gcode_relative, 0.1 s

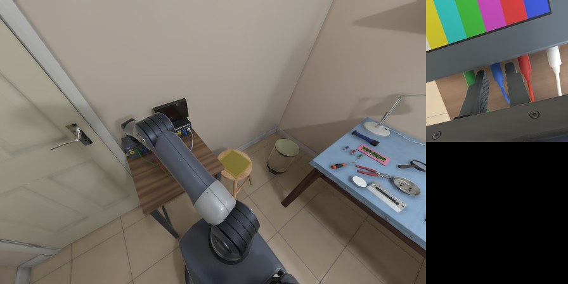R 724 159 71, 27 0 -96, 0 -100 0, 24. Base. Camera 9 111 743, 57 -37 -73, -54 -84 0

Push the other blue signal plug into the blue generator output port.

G91 G1 X-6.9 Y-4.9 Z11.6
